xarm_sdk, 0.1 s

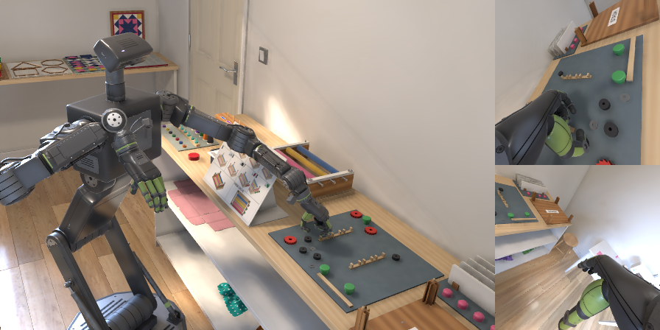R 401 -271 1171, 0 0 -100, 100 -8 0, 96, tips 15 -12 123, 21 106 124, 4 106 125, -13 107 122, -28 104 102. L 682 281 863, -1 -1 -100, -97 -26 1, 19, tips 17 -23 107, 17 -71 108, 6 -44 74, -10 -41 66, -22 -39 60. Base. Camera 1207 -1142 1857, -45 78 -44, 85 52 6
right.set_servo_cartesian([401.4, -270.5, 1171.4, 179.9, 0.2, 85.4])
right.set_gripper_position(850)
right.move_thumb(15.0, -12.1, 123.1)
right.move_index(21.1, 105.7, 124.2)
right.move_middle(4.0, 106.3, 125.3)
right.move_ring(-12.5, 106.7, 121.6)
right.move_little(-28.1, 104.4, 102.2)
left.set_servo_cartesian([682.1, 281.4, 863.3, 179.3, -0.3, -75.2])
left.set_gripper_position(168)
left.move_thumb(17.1, -23.3, 106.6)
left.move_index(17.2, -70.6, 107.6)
left.move_middle(6.4, -43.8, 74.4)
left.move_ring(-9.6, -40.6, 66.0)
left.move_little(-21.6, -39.3, 59.8)
base.move(0.0, 0.0, 0.0)

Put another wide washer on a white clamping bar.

right.set_servo_cartesian([401.4, -270.1, 1171.5, 179.9, 0.2, 85.4])
right.move_thumb(14.9, -12.0, 123.1)
left.set_servo_cartesian([684.7, 275.2, 828.4, 179.6, -0.4, -75.2])
left.set_gripper_position(166)
left.move_thumb(17.1, -23.1, 106.6)
left.move_index(17.2, -70.7, 107.5)
left.move_middle(6.4, -43.8, 74.5)
left.move_ring(-9.5, -40.6, 66.1)
left.move_little(-21.4, -38.5, 59.1)
